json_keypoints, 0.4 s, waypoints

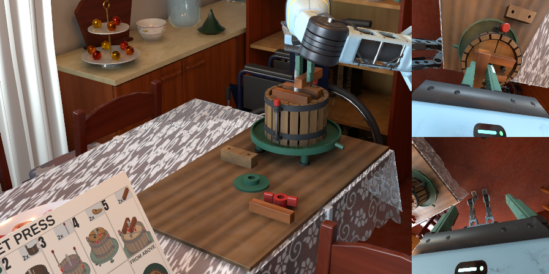R 419 -99 418, 0 0 -100, 0 -100 0, 110. L 402 373 262, -1 -1 -100, 97 26 -1, 23. Base. Camera -861 1655 906, 73 -54 -42, -60 -80 -3
{"right": {"points": [419.4, -99.4, 537.9, 419.4, -34.5, 417.9, 419.3, -164.5, 417.9]}, "left": {"points": [403.6, 373.6, 381.7, 423.2, 378.1, 261.5, 381.7, 367.1, 262.0]}, "base": [0.0, 0.0, 0.000]}

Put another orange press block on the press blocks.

{"right": {"points": [419.4, -99.8, 537.8, 419.4, -34.8, 417.8, 419.3, -164.8, 417.8]}, "left": {"points": [403.6, 373.4, 376.4, 418.3, 376.6, 256.2, 386.5, 368.2, 256.6]}, "base": [0.0, -0.1, 0.000]}
